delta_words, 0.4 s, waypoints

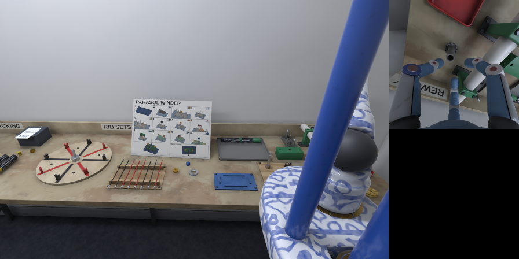R 712 570 972, 0 100 -1, -100 0 9, 47, tips 0 -32 147, 27 16 147, -27 16 147. Base. Camera 681, 0 49 87, 100 1 0

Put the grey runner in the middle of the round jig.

R right 13 down 49 near 6 open 1t500499500i500500500m500500500 B500500500
